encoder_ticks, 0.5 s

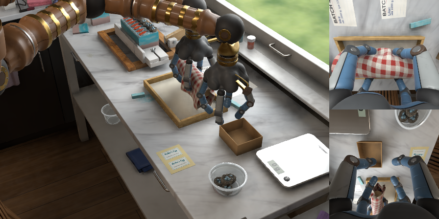R joints -45 90 96 95 91 84 -5, 728 -235 133, 0 0 -100, -71 70 1, 68, tips 0 -44 179, 44 0 179, 0 43 179, -44 0 179. L joints 21 84 -96 79 -95 83 13, 768 36 80, 0 -1 -100, 71 -70 0, 75, tips 0 47 178, 46 3 178, -3 -47 178, -47 -4 178. Torso joints 392. Base. Camera 134 -1141 965, 32 73 -61, 90 -43 -4
1532,3068,3140,3128,3085,3007,1993,68,0,-44,179,44,0,179,0,43,179,-44,0,179,2289,3005,958,2942,972,2988,2201,75,0,47,178,46,3,178,-3,-47,178,-47,-4,178,392,0,0,2048

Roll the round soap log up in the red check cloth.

1531,3068,3140,3128,3085,3007,1993,67,0,-44,179,44,0,179,0,44,179,-43,0,179,2287,3009,960,2939,975,2993,2199,60,0,40,177,39,0,176,0,-39,176,-39,0,176,392,0,0,2048
